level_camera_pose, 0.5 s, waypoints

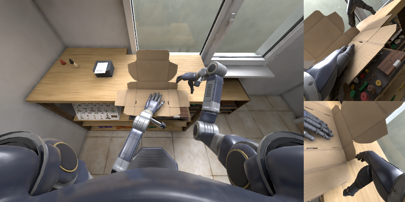R 220 542 452, 0 100 -1, -70 0 71, 96, tips 15 -19 120, 21 107 123, 4 108 124, -12 109 121, -28 105 102. L 25 624 328, 12 93 34, -33 36 -87, 30, tips 56 -104 74, 27 -144 97, 4 -154 101, -18 -144 98, -40 -124 84. Base. Head 0 58. Camera 1377, 0 85 53, 100 0 0
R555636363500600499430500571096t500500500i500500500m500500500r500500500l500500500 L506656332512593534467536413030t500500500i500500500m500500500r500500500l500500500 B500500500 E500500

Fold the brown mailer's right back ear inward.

R549636350500600500437500577095t500509504i500498501m500498500r500498501 L506660331510596528466530411015i500504505m501515514r500504505 E499500
